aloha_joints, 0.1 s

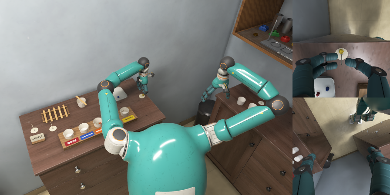R joints 55 132 -3 120 -40 98 126, 283 -336 210, 0 0 -100, 0 100 0, 126, tips 0 -75 146, 12 74 147, -12 74 147. L joints 115 38 -74 71 -82 95 -103, 564 39 42, 0 0 -100, -95 -31 0, 15, tips 0 17 129, 12 -15 131, -12 -16 130. Torso joints 431. Base. Camera -595 227 1099, 71 -13 -69, -15 -99 4
[2.000, 0.657, -1.283, 1.236, -1.435, 1.665, -1.800, 0.12, 0.000, 0.017, 0.129, 0.012, -0.015, 0.131, -0.012, -0.016, 0.130, 0.957, 2.304, -0.058, 2.092, -0.698, 1.716, 2.193, 1.00, 0.000, -0.075, 0.146, 0.012, 0.074, 0.147, -0.012, 0.074, 0.147, 0.431, 0.000, 0.000, 0.000]

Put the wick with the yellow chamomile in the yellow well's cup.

[2.000, 0.658, -1.283, 1.242, -1.435, 1.665, -1.796, 0.06, 0.000, 0.012, 0.129, 0.012, -0.011, 0.131, -0.012, -0.012, 0.130, 0.958, 2.304, -0.058, 2.093, -0.698, 1.716, 2.193, 1.00, 0.000, -0.075, 0.146, 0.012, 0.074, 0.147, -0.012, 0.074, 0.147, 0.431, 0.000, 0.000, 0.000]
